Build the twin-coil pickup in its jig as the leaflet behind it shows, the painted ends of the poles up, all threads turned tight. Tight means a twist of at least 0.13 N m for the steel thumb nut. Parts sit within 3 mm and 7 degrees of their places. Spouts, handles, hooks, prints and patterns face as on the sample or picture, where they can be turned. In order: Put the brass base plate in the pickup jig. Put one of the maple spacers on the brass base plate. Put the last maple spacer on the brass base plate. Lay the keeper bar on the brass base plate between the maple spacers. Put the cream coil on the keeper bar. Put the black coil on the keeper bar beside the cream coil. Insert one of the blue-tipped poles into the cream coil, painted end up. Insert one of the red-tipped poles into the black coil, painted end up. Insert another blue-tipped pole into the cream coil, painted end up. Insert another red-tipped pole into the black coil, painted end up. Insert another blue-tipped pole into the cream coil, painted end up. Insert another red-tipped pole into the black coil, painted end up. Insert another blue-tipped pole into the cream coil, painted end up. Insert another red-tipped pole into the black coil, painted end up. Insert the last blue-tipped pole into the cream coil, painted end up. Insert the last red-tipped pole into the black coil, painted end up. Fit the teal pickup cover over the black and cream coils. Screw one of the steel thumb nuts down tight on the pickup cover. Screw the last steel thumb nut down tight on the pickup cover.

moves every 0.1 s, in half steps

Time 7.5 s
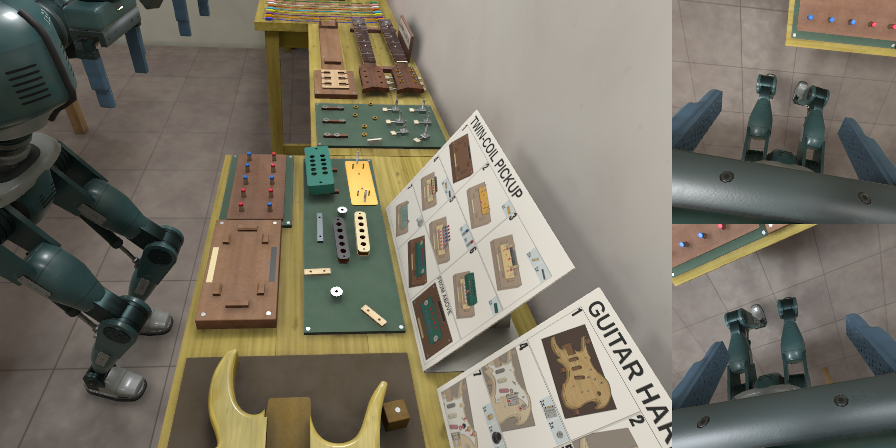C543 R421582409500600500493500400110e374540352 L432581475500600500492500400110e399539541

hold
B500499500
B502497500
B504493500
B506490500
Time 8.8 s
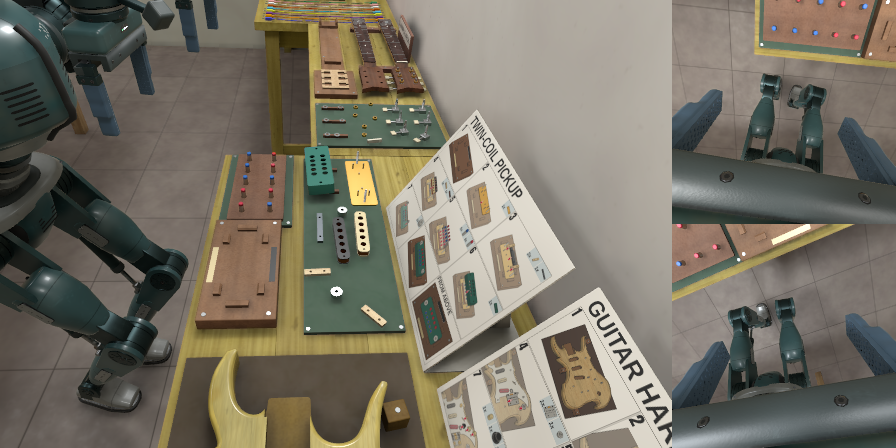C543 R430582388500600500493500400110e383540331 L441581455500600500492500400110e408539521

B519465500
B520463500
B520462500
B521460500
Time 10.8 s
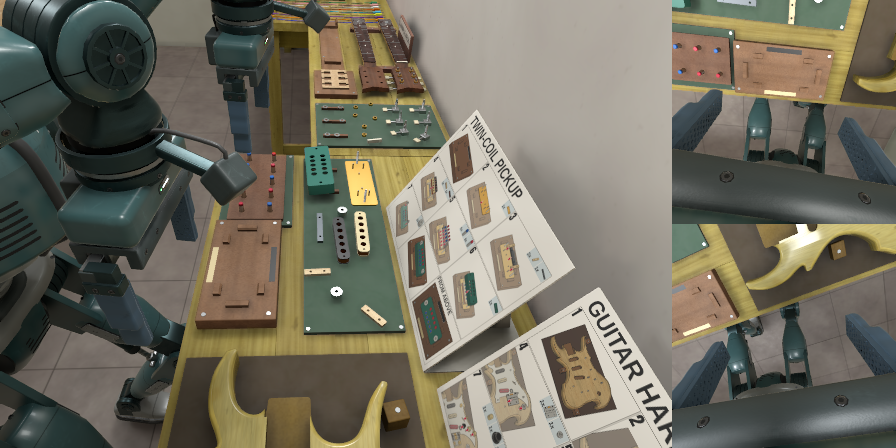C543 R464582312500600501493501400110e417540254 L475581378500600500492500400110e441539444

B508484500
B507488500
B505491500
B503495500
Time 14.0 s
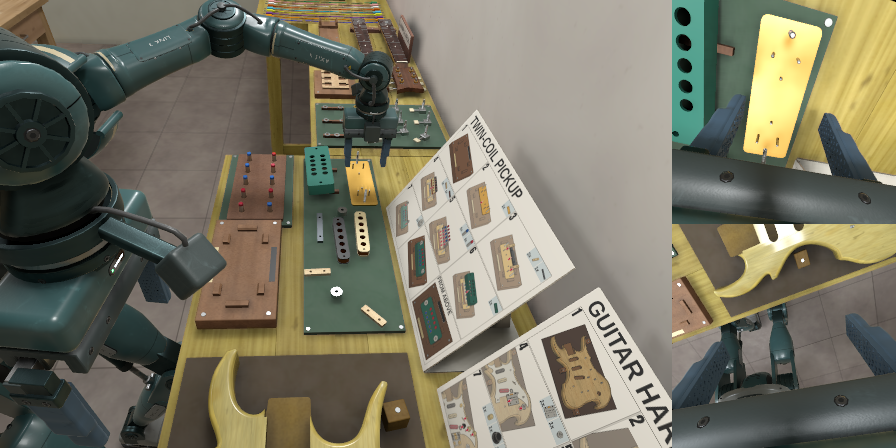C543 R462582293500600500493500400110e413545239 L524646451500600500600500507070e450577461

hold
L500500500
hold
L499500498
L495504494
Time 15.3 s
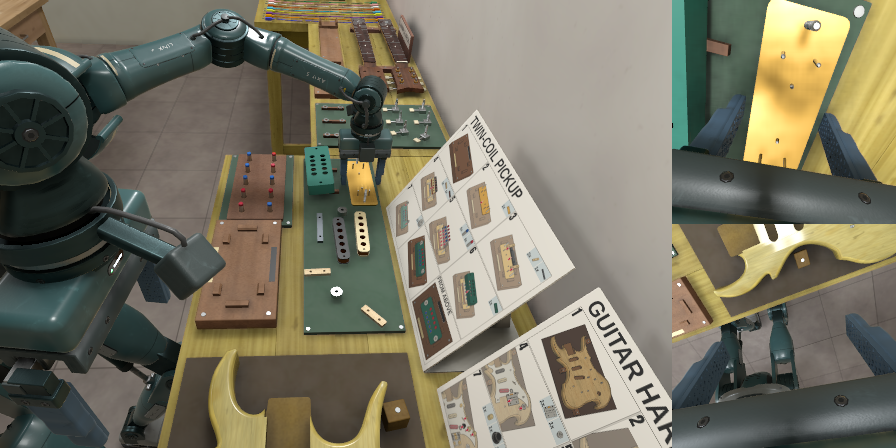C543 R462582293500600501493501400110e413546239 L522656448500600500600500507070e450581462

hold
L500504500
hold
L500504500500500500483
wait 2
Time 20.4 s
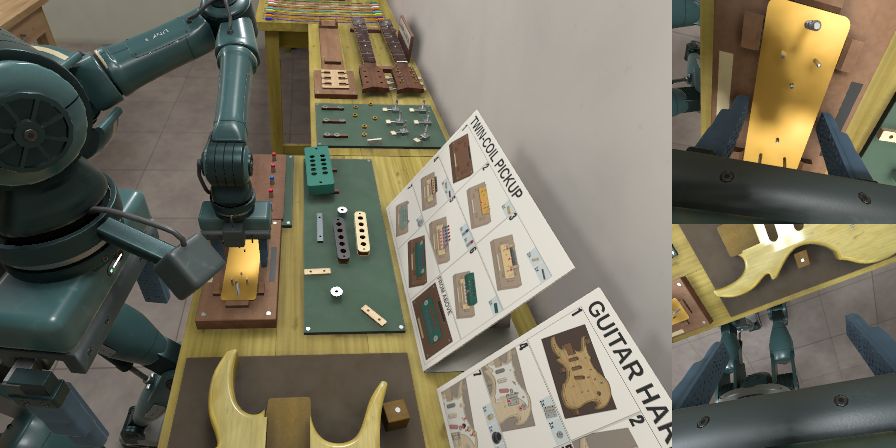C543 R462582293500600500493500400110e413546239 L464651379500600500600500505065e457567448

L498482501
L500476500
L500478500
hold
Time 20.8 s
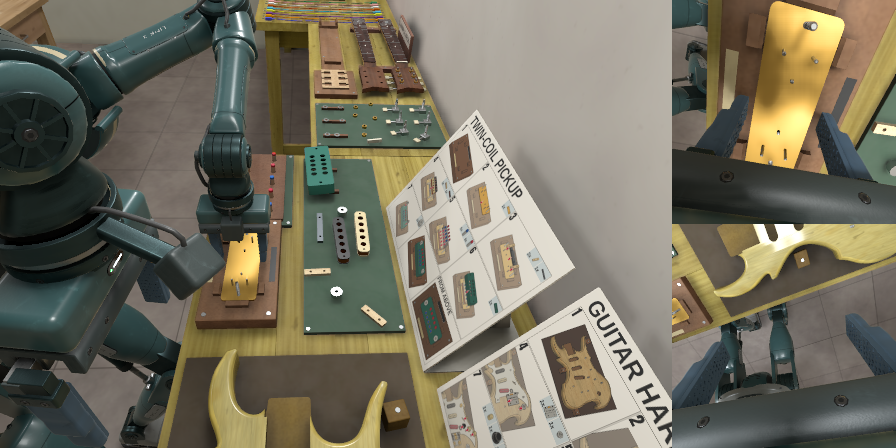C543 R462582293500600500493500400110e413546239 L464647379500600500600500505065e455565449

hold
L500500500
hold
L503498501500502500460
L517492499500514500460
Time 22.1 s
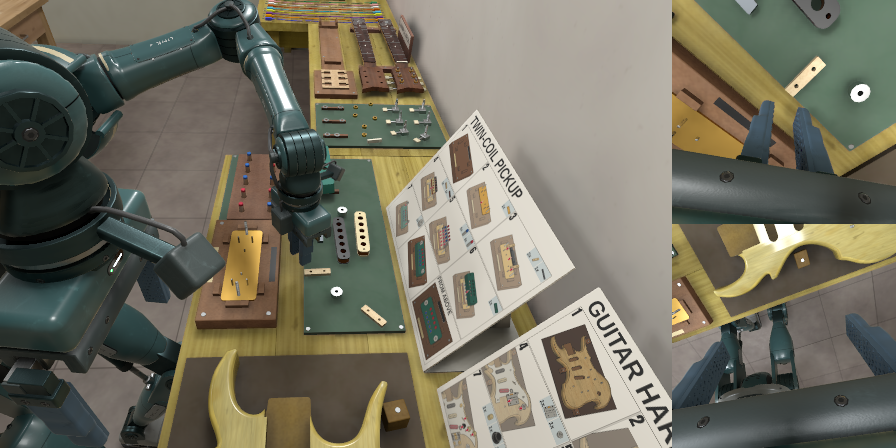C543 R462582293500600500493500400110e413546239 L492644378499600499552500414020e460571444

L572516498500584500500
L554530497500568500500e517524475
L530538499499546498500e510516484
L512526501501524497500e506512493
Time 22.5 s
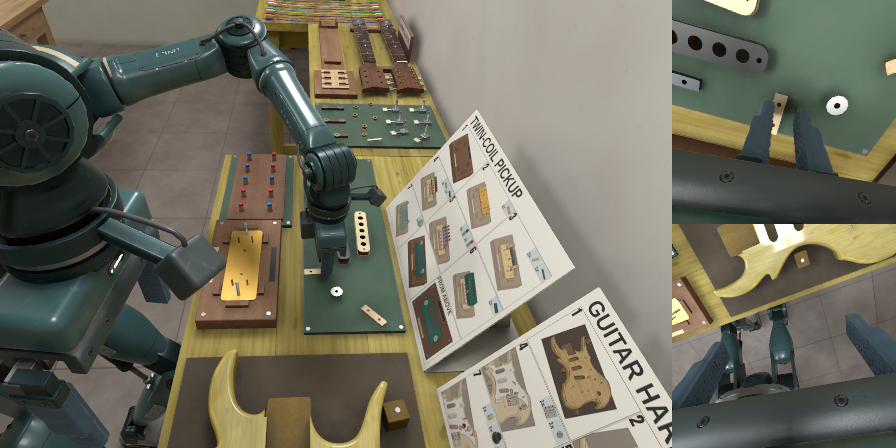C543 R462582293500600500493500400110e413546239 L502651377499600499511499401020e463576440

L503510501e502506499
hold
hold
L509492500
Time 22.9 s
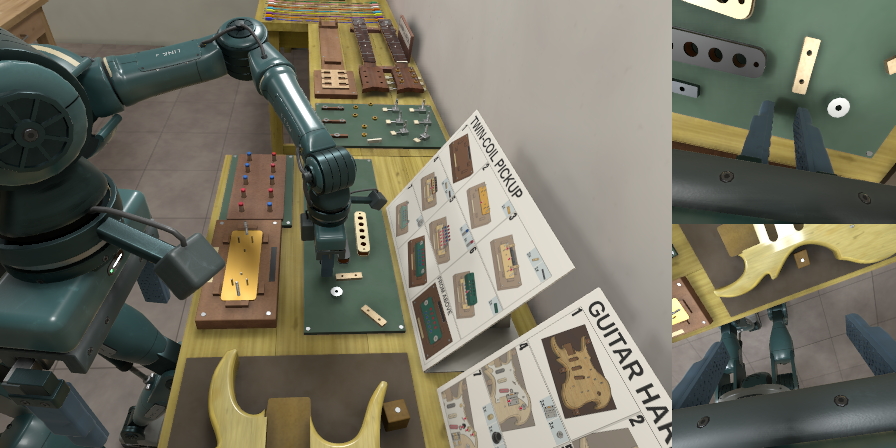C543 R462582293500600500493500400110e413545239 L502651377500600500510500400020e464577439

L519486502
L525492502498498501500
L522506501
L513510500500498500500
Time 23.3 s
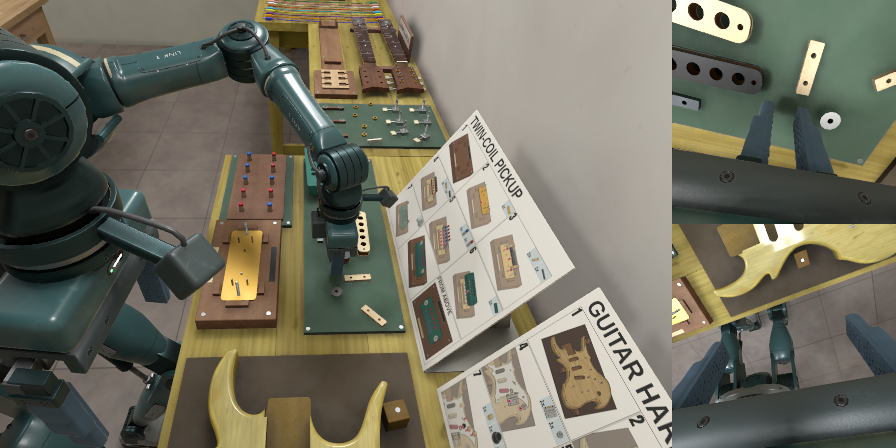C543 R462582293500600500493500400110e413545239 L506650378500600499511499401020e464577438

hold
hold
hold
L511492499
L525486497
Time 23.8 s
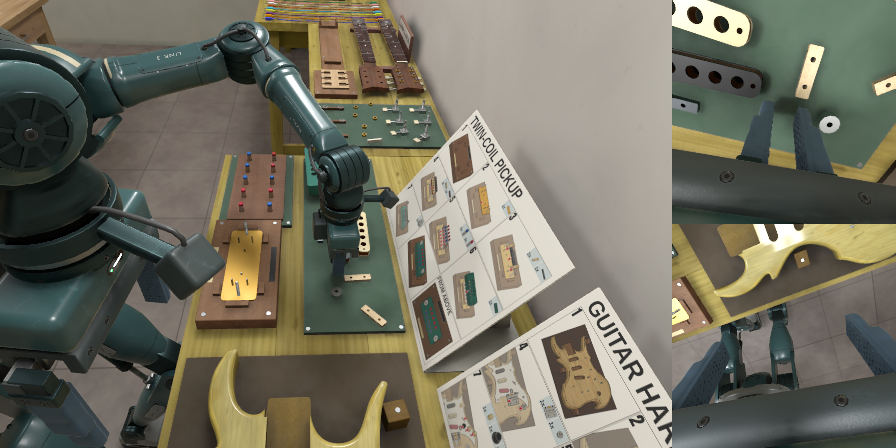C543 R462582293500600500493500400110e413545239 L507650378500600499511500401020e465578437

L549488493500502500500
L564498491
L556508492500502500500
L534514493
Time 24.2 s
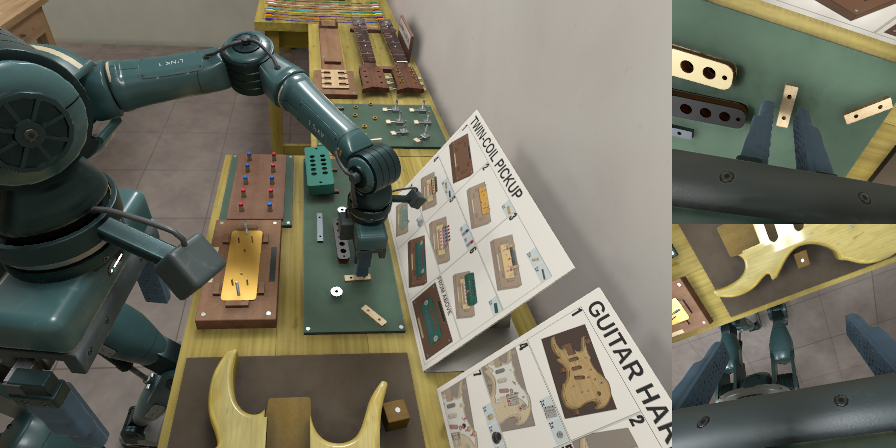C543 R462582293500600500493500400110e413545239 L519649376499600499510499401020e467580430

L514512498
hold
hold
L500500500
L502502499
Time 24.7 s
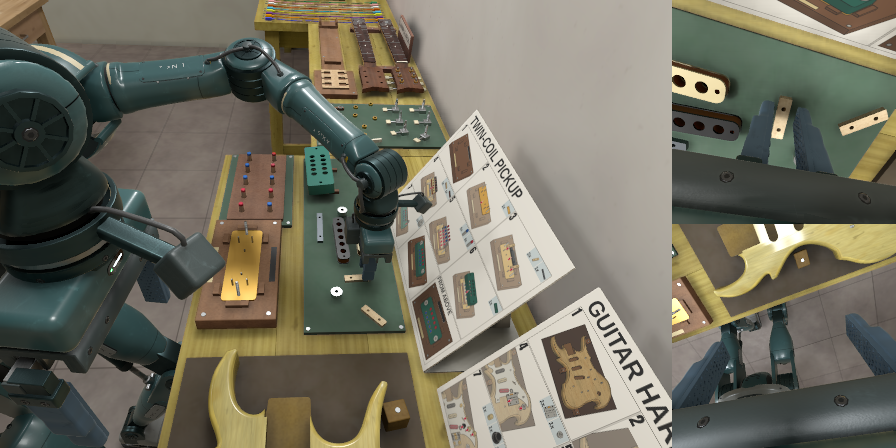C543 R462582293500600500493500400110e413545239 L520651376500600499510499400020e468581428

L500512500
L498524501500498500500
L498524501
L500516500
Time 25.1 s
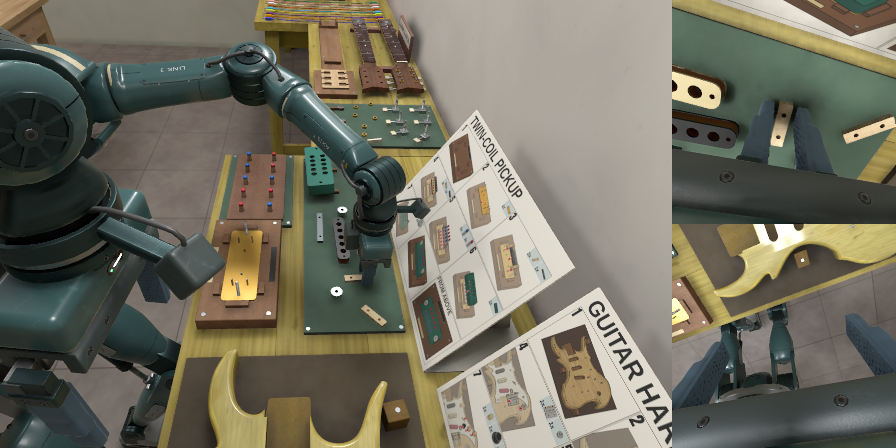C543 R462582293500600500493500400110e413545239 L520655376500600499511499401020e468583428

hold
hold
L500500500
hold
L500500500502500499489
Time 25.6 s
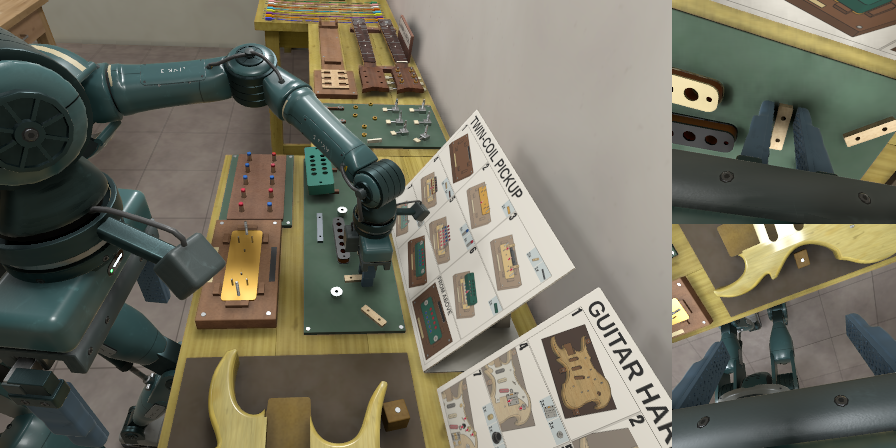C543 R462582293500600500493500400110e413545239 L520655375500600499511499401020e468584428

hold
L500500500500500500500
hold
L500498500
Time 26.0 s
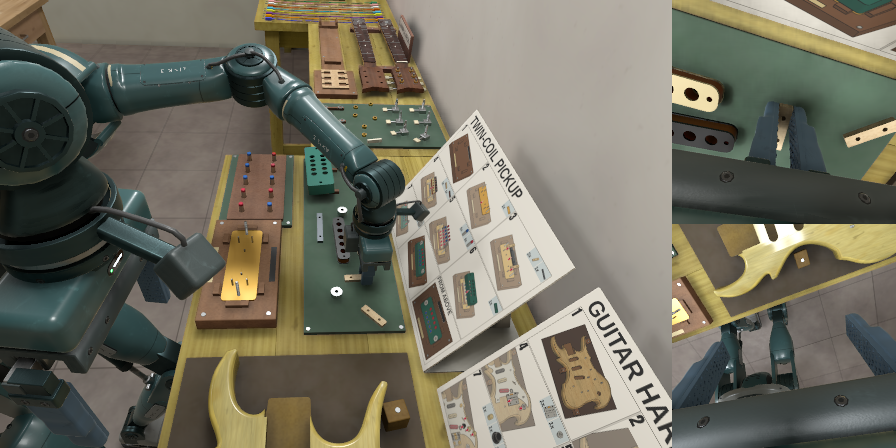C543 R462582293500600500493500400110e413545239 L520655376500600500511500401012e468584428

L497482499
L492464497
L471448494
L445444490500502500500e485454529
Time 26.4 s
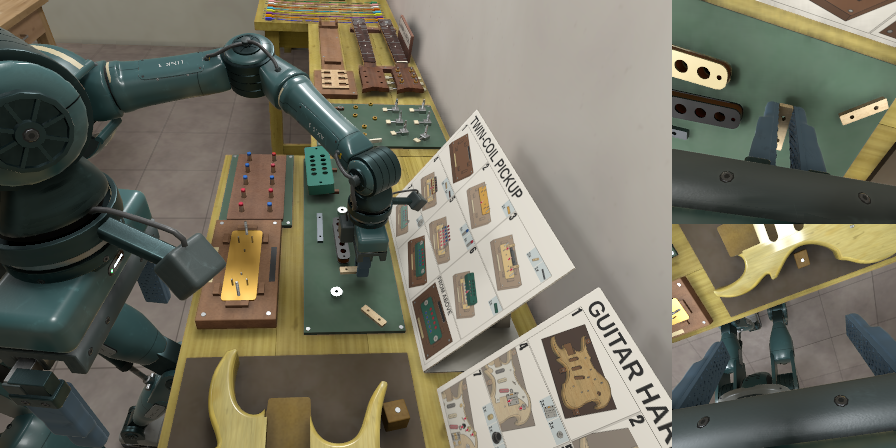C543 R462582293500600500493500400110e413545239 L518649375500600500511500401012e467580429

L420456484
L408476482500504500500
L401492481
L401498481500504500500
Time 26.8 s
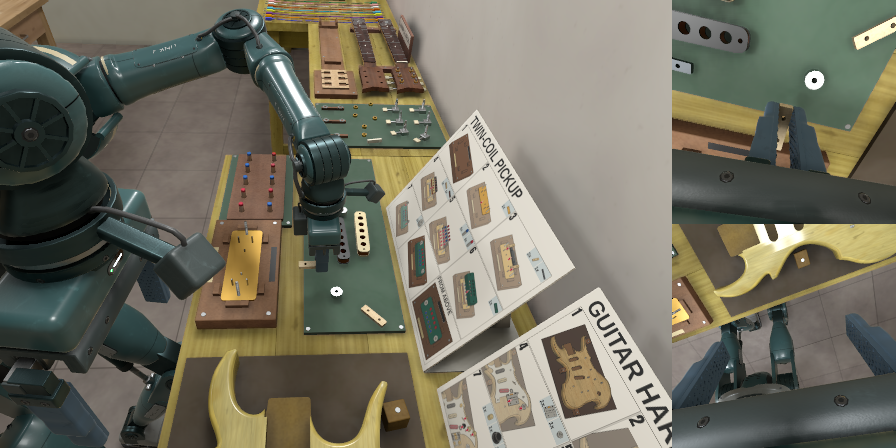C543 R462582293500600501493501400110e413546239 L500643372501600500508500400012e464573437

L400502480501504502500
L400502480e492482510
L403502481499502503500e494480501
L410502482498504501500e496486500
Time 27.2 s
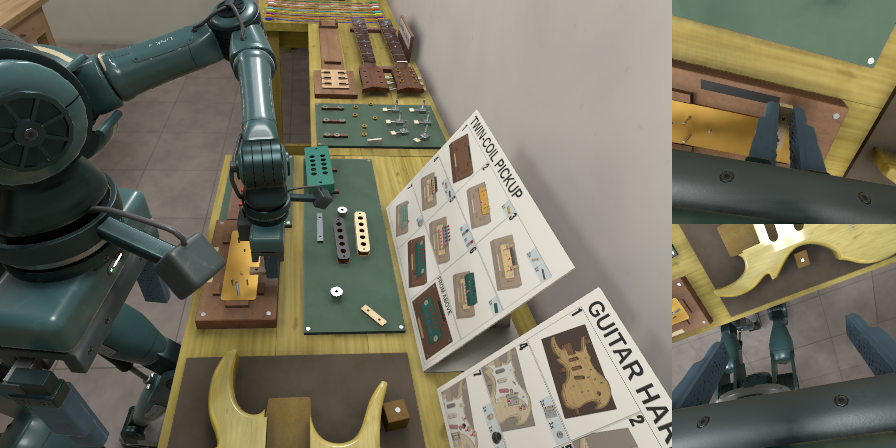C543 R462582293500600500493500400110e413546239 L476643367500600500506500400012e462569439

L430508486
L458512490
L480510496501500502500
hold
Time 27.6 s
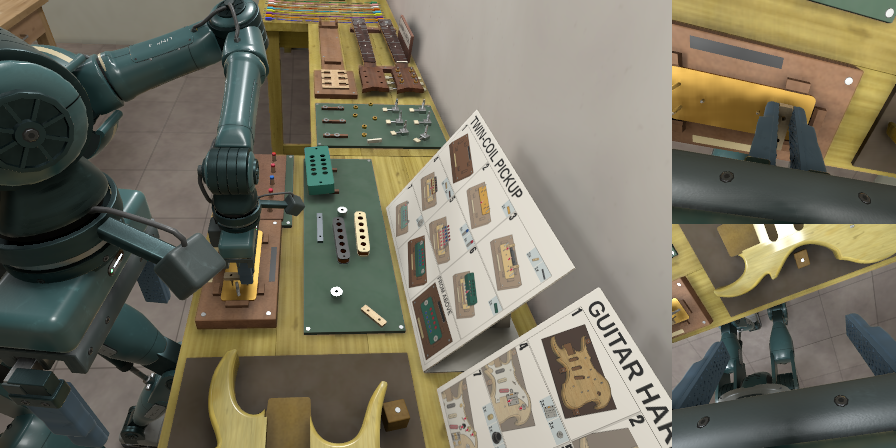C543 R462582293500600500493500400110e413546239 L468645366500600500505500400012e462569438

hold
hold
L501504502500498500500
L501508502
L501512502500498500500
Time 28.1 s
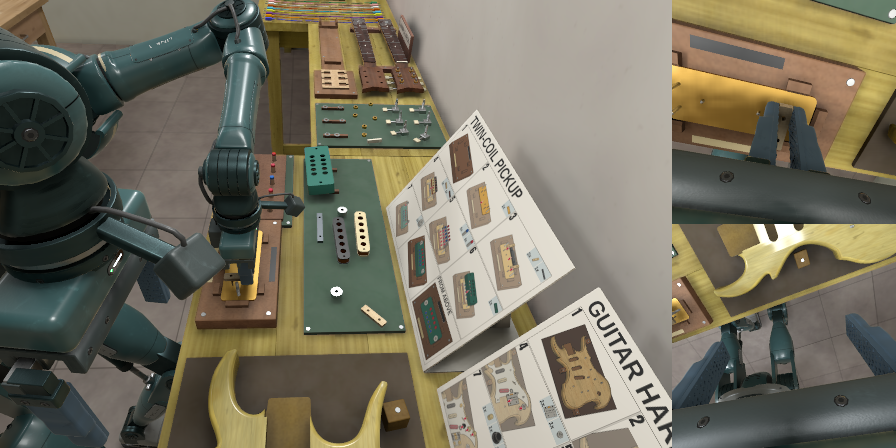C543 R462582293500600500493500400110e413546239 L469645366500600500506500400012e462569438

L500512500
L500514500
L500516500
L500516500
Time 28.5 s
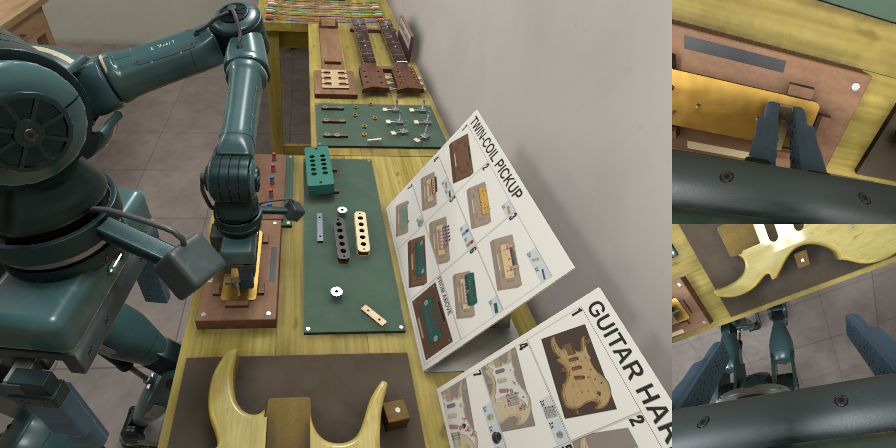C543 R462582293500600500493500400110e413546239 L468648366500600500506500400012e463571438

L500514500
hold
hold
hold
L500504500500500500508
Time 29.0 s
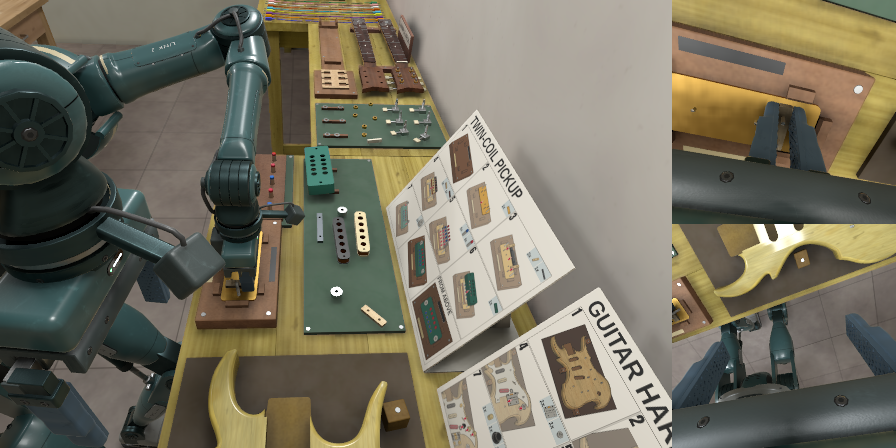C543 R462582293500600500493500400110e413546239 L469650366500600500506500400012e463572438

hold
hold
hold
L500490500
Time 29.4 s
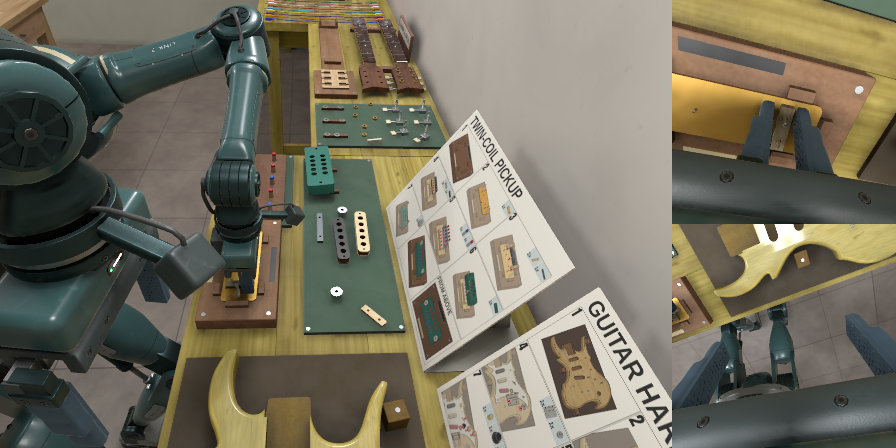C543 R462582293500600500493500400110e413546239 L468650366500600500506500400020e463572438

R500500500 L500468500
L518456496500482500500
L550462490500452500500
L574480488500428500500e505488478
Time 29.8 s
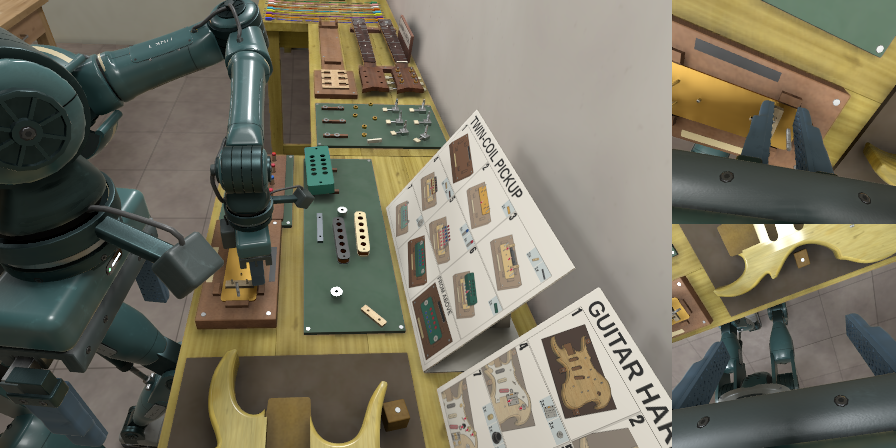C543 R462582293500600500493500400110e413546239 L475643365500600500528500404020e462569437

L577492487500418500500e507490473
L572496489499414498500
L568498489499414498500
L566500490499414498500
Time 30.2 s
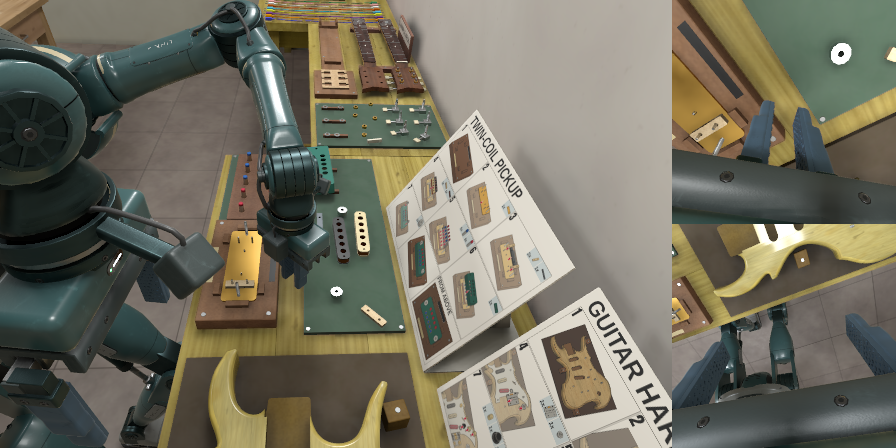C543 R462582293500600500493500400110e413546239 L490642362500600500579500438020e464568432

L563500489499414498500
L563500489499414498500e508500465
L561500490500414500500e509500461
L566500490499412498500e510504458
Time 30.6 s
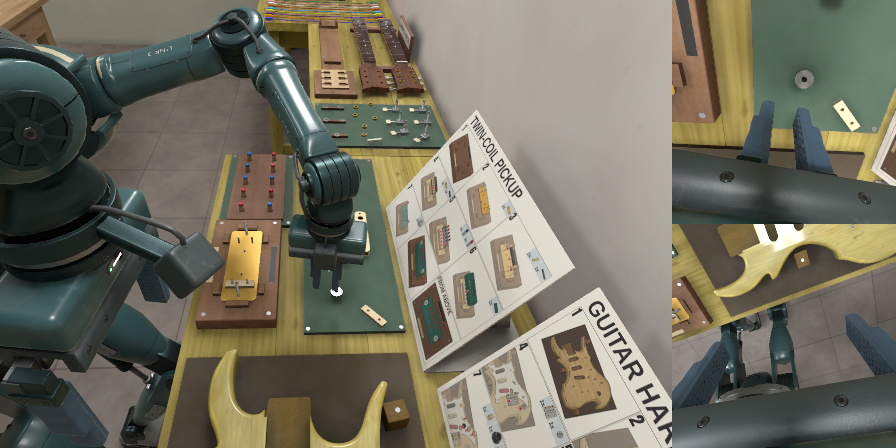C543 R462582293500600500493500400110e413545239 L503642360500600500600500496020e466569424

L566502490499414498500e509508456
L568512489499414498500
L568526489499414498500
L555540490499426498500
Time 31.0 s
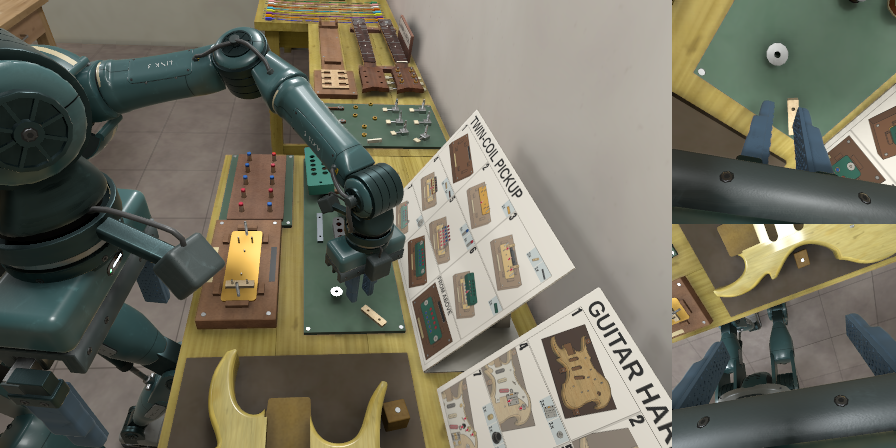C543 R462582293500600500493500400110e413546239 L517646357500600500584500555020e468573414

L534546493499444498500
L514540498499468498500
L504520500499486498500
hold
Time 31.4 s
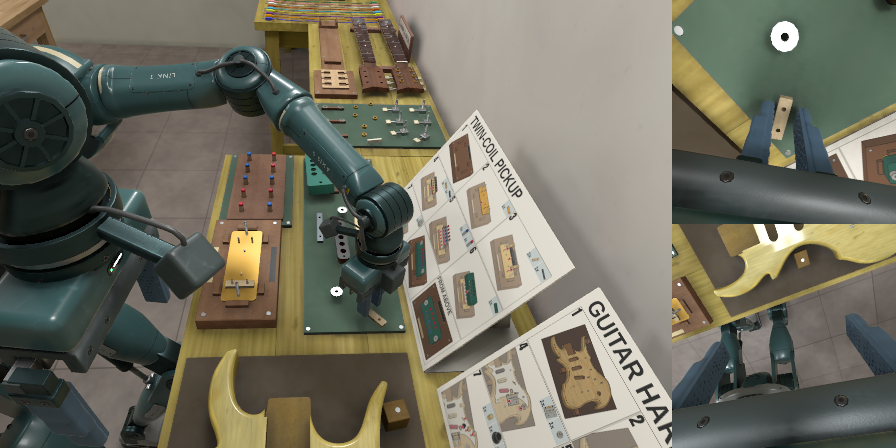C543 R462582293500600500493500400110e413546239 L520652357500600500570500571020e469578409

hold
L498508501500502500500
L499518503
L499520503
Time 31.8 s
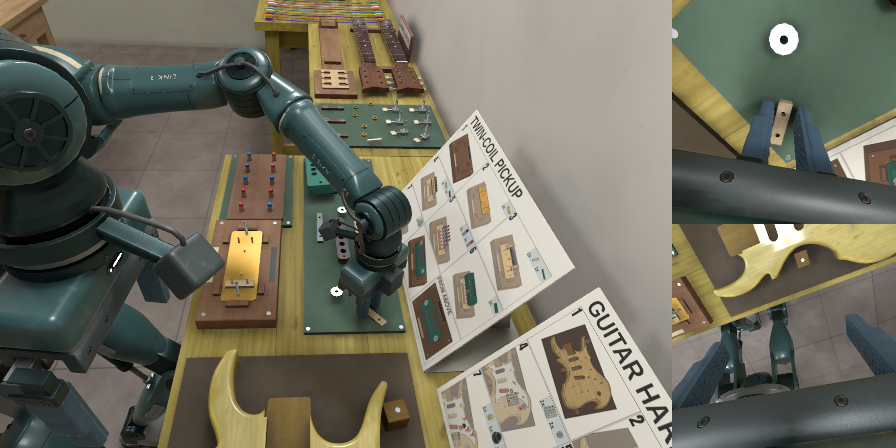C543 R462582293500600500493500400110e413546239 L520655357500600500571500571020e470579410

L500512500
hold
L500502500
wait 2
L500500500500500500489
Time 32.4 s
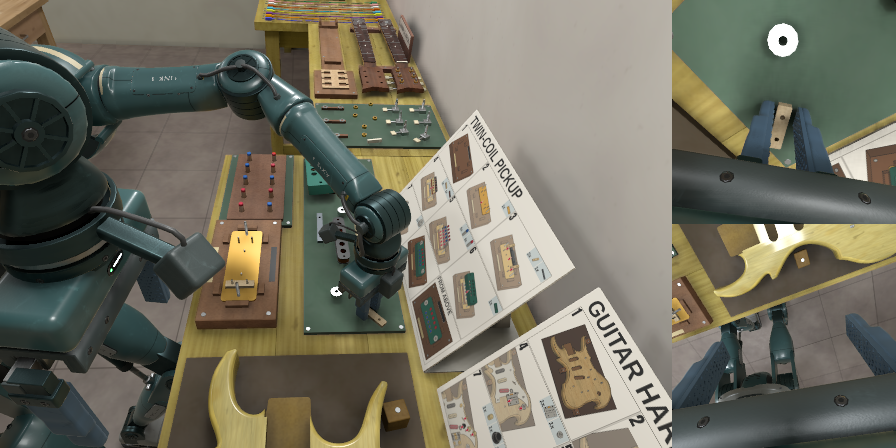C543 R462582293500600500493500400110e413546239 L520656357500600500571500571020e470580410

hold
hold
hold
L498490501500498500500
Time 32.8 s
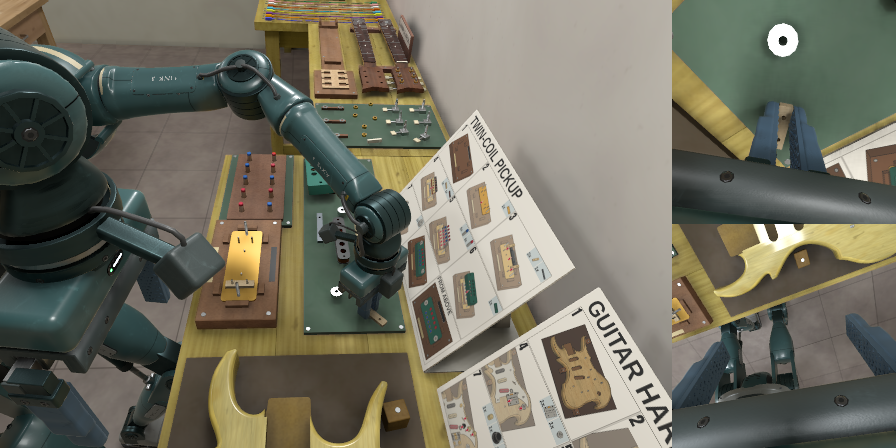C543 R462582293500600500493500400110e413546239 L520655357500600500571500571012e470580410

L496470502500496500500
L480452509500488500500
L454442525500478500500
L431450541500472500500
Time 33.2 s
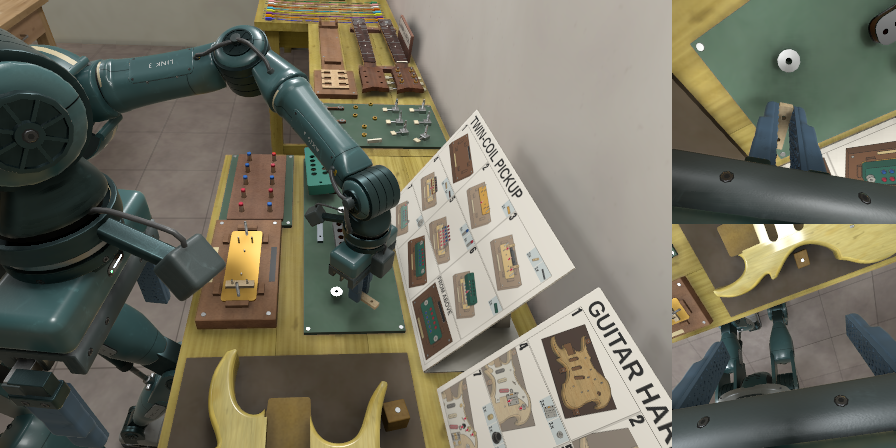C543 R462582293500600501493501400110e413546239 L514646361501600500562500578012e468572415

L417470549500466500500e471438577
L407490551499462503500
L403498553499460503500
L403500553501460502500
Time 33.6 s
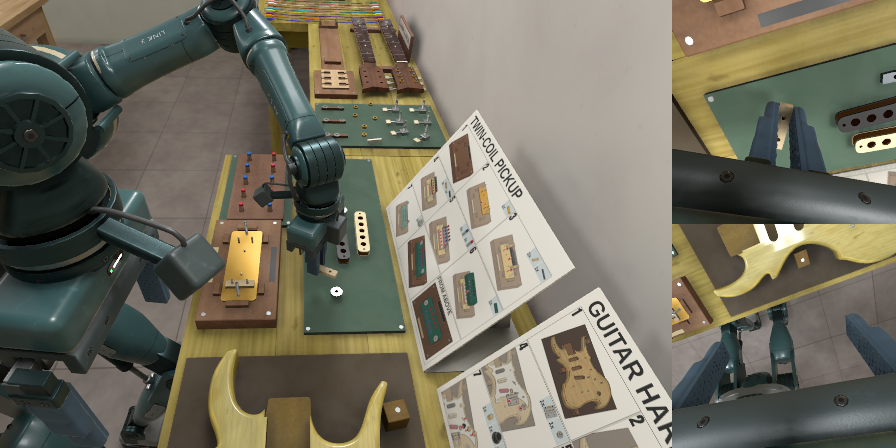C543 R462582293500600501493501400110e413546239 L495643372500600500539500592012e462561432

L404502555500458500500
L406502554500460500500
L403502553499462503500e459496574
L403502553499464503500e460514576
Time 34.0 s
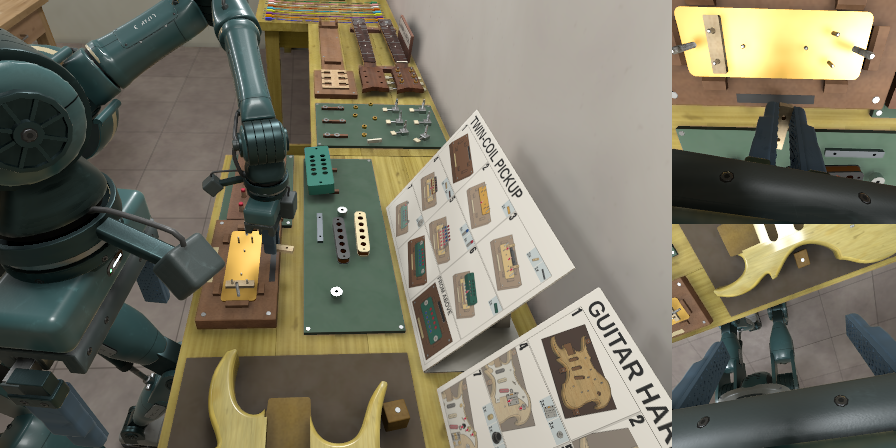C543 R462582293500600501493501400110e413546239 L475643383500600499512501599012e453557446

L408502553501468502500e458522576
L421504545501474502500
L445510529501484502500
L468512517501492502500e488518523
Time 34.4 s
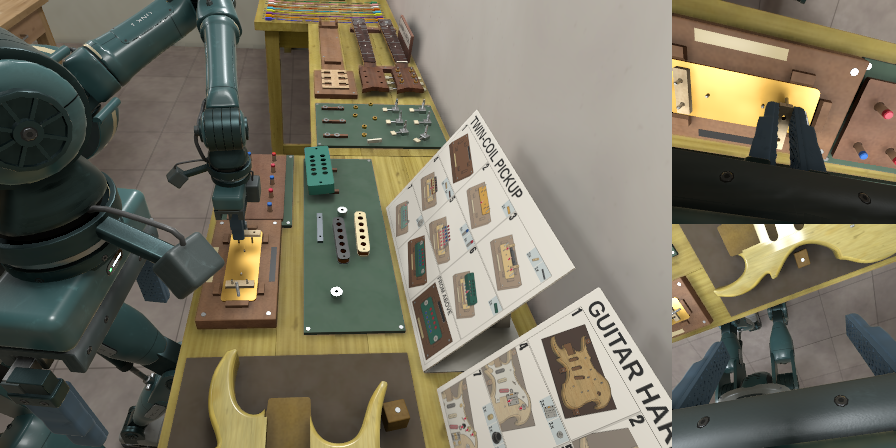C543 R462582293500600501493501400110e413546239 L461644391500600500496500600012e445560459

hold
hold
hold
hold
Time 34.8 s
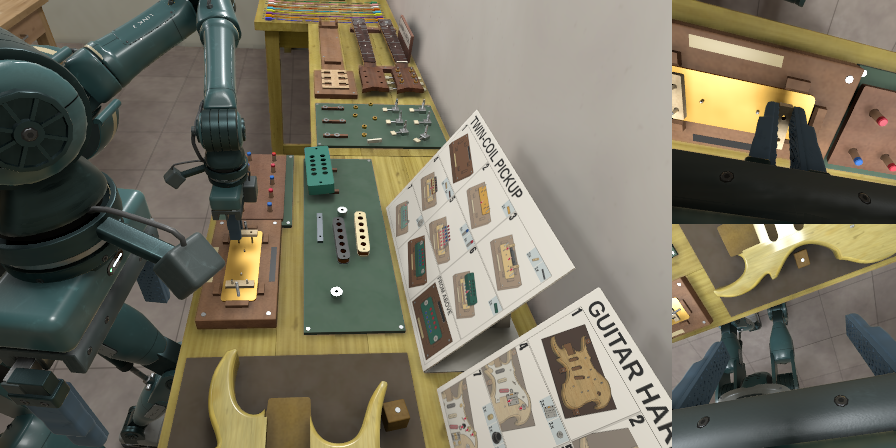C543 R462582293500600501493501400110e413546239 L460645392500600500495500600012e445562460

L502504499
L501506497
L501508497
L500510500
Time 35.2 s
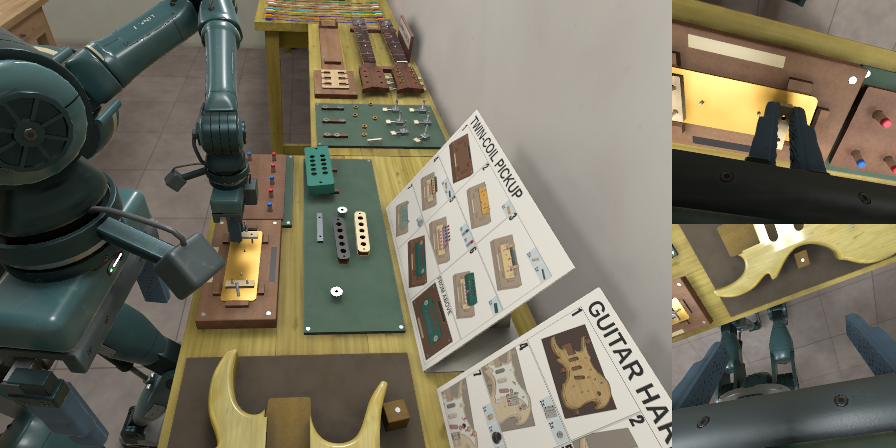C543 R462582293500600500493500400110e413546239 L460646391499600500496500600012e446562460

L500514500
L500518500
L500516500
L500514500e506518504
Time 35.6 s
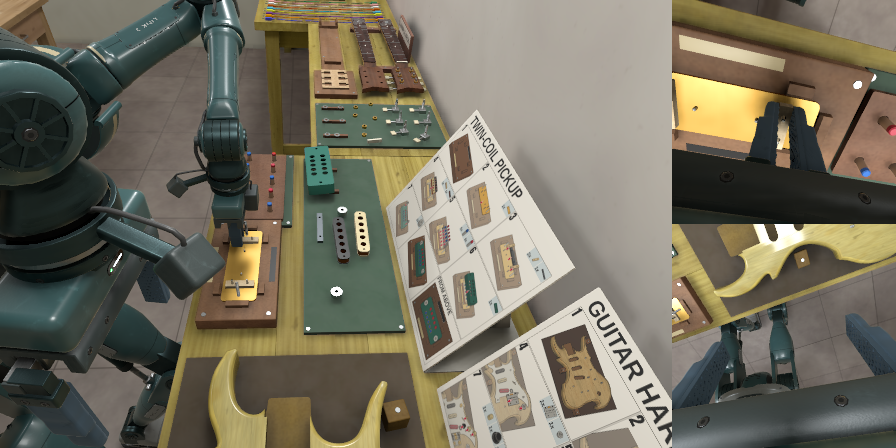C543 R462582293500600500493500400110e413546239 L460649391499600500496500600012e447564459

hold
hold
hold
L500502500500500500510
hold
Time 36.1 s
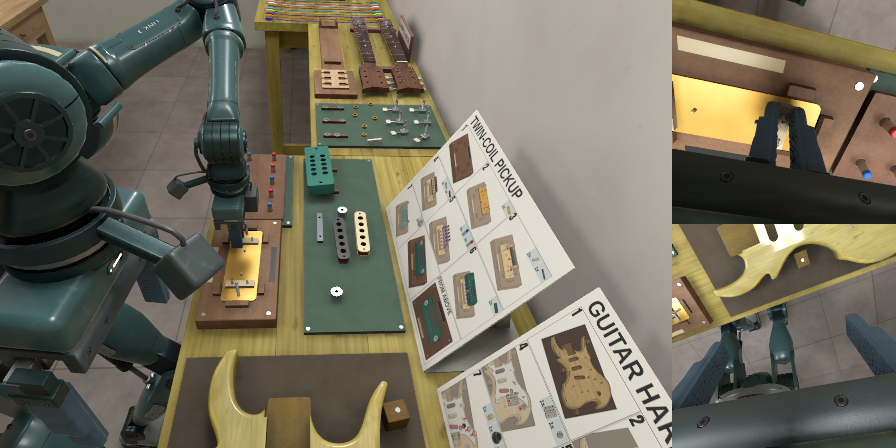C543 R462582293500600500493500400110e413546239 L460650391499600500496500600014e447566460

hold
hold
L500496500
L500478500
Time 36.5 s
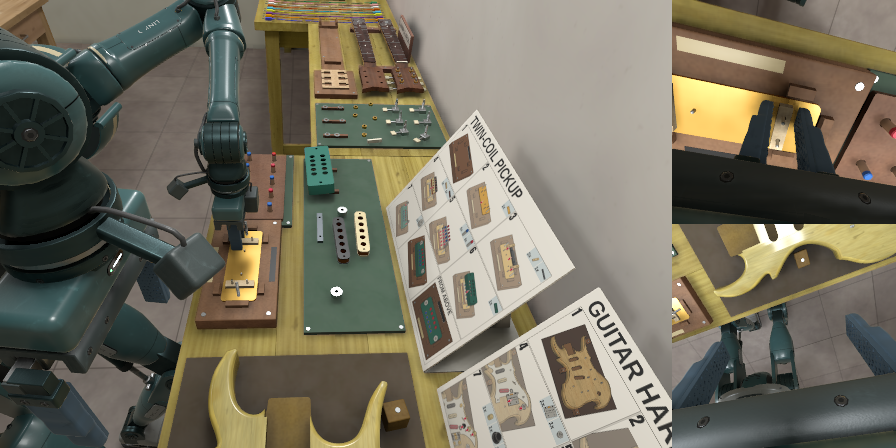C543 R462582293500600500493500400110e413546239 L460650391499600500496500600022e447566460

L500456500
L502428499500502500500
L511412504500508500500
L541434518500534500500
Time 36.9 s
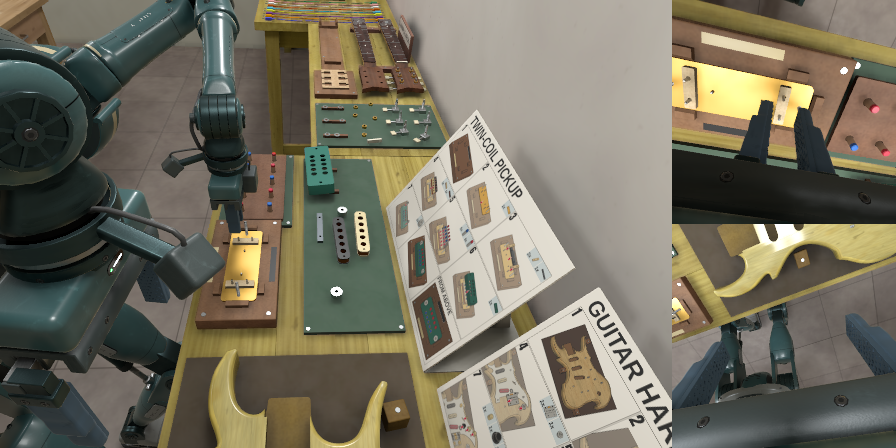C543 R462582293500600500493500400110e413546239 L460639391500600500497500600022e443561462

L573470535500562500500e489508514
L587494542501578502500e500518509
L585500541500584500500e506520504
L578504535502584499500e511518499
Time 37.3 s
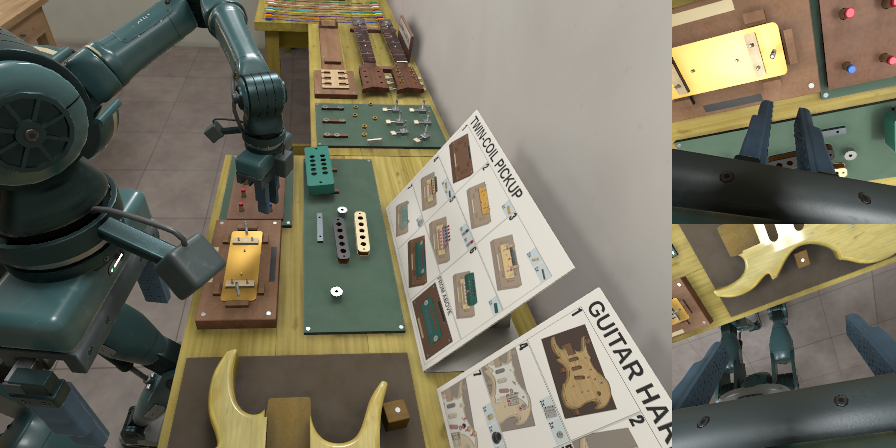C543 R462582293500600500493500400110e413546239 L477633399499600499546501589022e442564464

L575510534502584499500e514518496
L570520532500584500500e515522495
L567532531500584500500e517526494
L559554528499584498500e521532493
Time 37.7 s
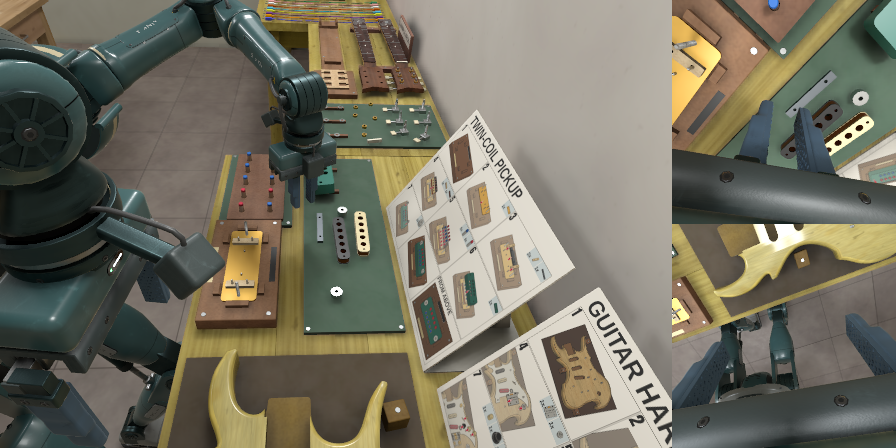C543 R462582293500600500493500400110e413546239 L492636405499600500588501547022e445569463

L547570520500578500500e522534490
L526568513500558500500
L511552506499536498500
L503528501501516497500
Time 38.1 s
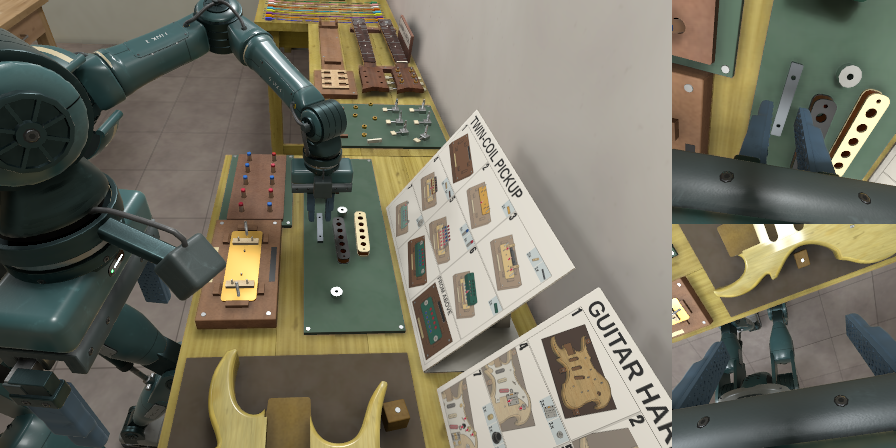C543 R462582293500600500493500400110e413546239 L498650408499600499600501506022e449575462

hold
L499500498500500500500
hold
hold
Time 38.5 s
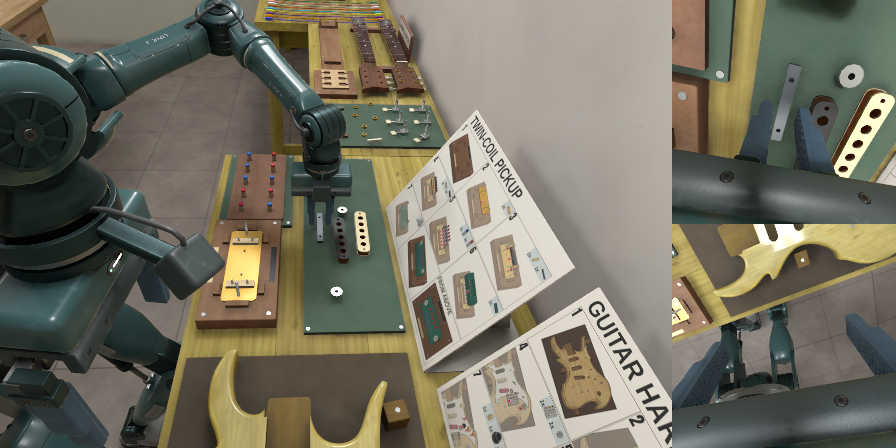C543 R462582293500600500493500400110e413546239 L499651408500600500600500504022e449576462

L500512500
L500524500
L500524500
L500516500
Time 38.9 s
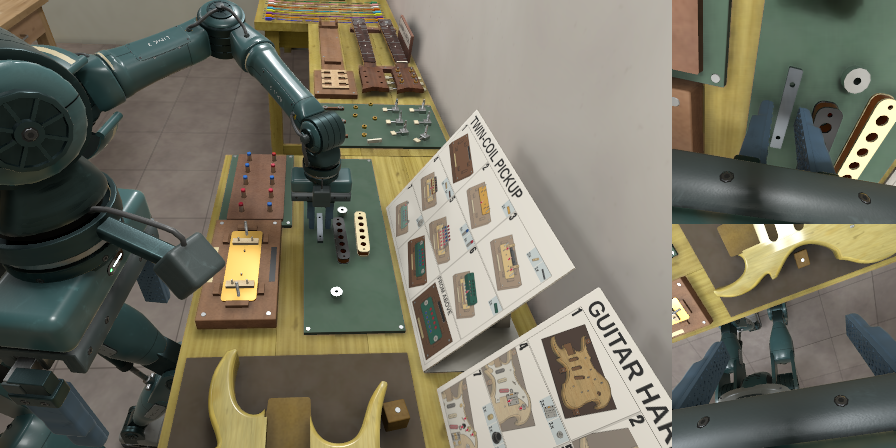C543 R462582293500600500493500400110e413546239 L499654408500600500600500504022e450577461

L500508500
hold
hold
L500500500500502500487
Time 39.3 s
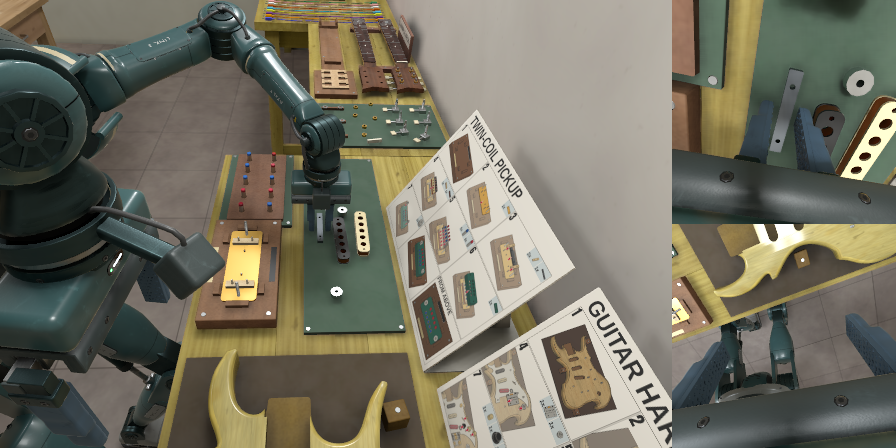C543 R462582293500600500493500400110e413546239 L498655408500600500600500504022e450577461

hold
L500500500500500500500
hold
L500496500
L499480498
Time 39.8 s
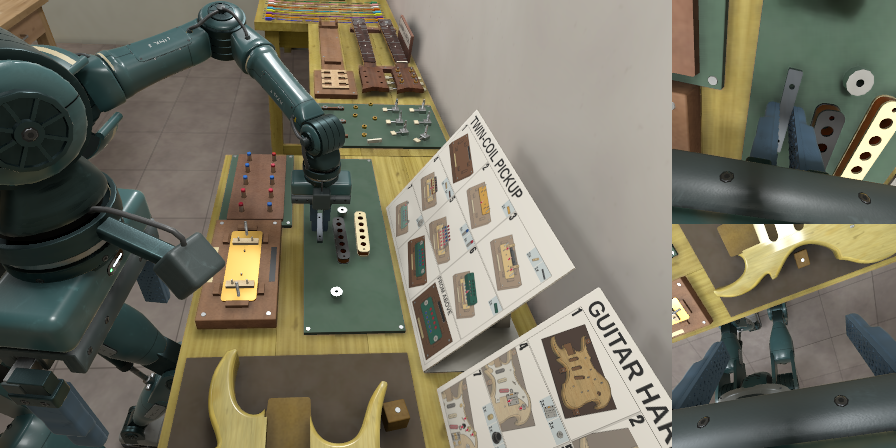C543 R462582293500600500493500400110e413546239 L498655408500600500600500504011e450577461

L492460493
L470448474
L448448453
L430466438e500472491
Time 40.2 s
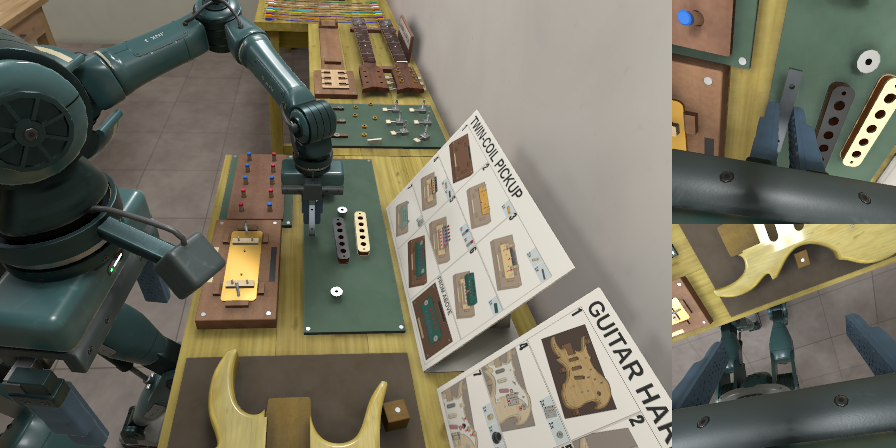C543 R462582293500600500493500400110e413546239 L493646403500600500600500504011e448574462

L422484430e508476483
L421496428e515482475
L418500427500498500500e520486471
L422500430e523484463
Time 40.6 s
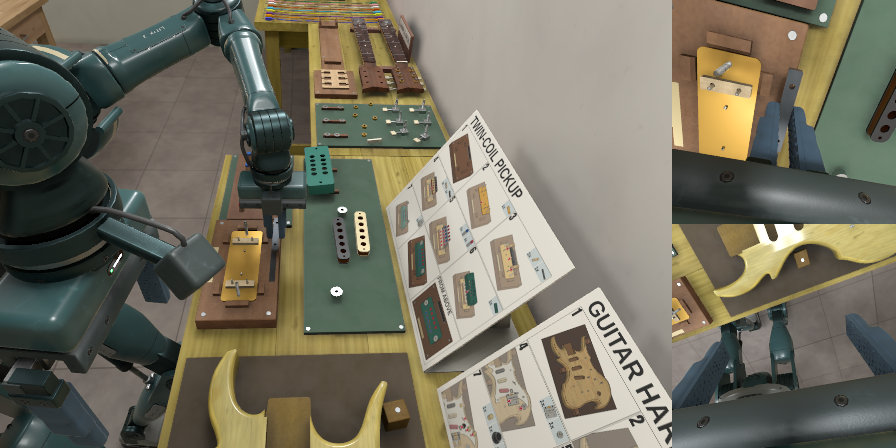C543 R462582293500600500493500400110e413545239 L476644389500600500600500505011e451569457

L425504433e527486457
L448514453e522494466
L469522475
L490518492
